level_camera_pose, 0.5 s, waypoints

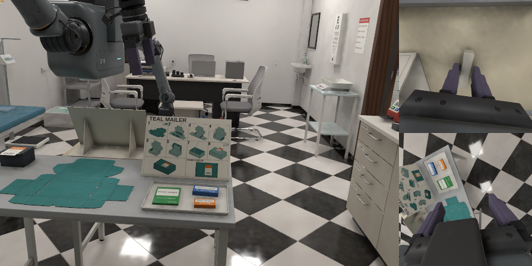R -152 100 984, 17 97 16, -21 19 -96, 94. L -171 653 1901, 0 100 0, 97 0 -25, 28. Base. Camera 681, 1 28 96, 100 -4 0
R462525496517597516479519404094 L457663725500600500597500475028 B500500500

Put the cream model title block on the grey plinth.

L458656725502600499599498489028
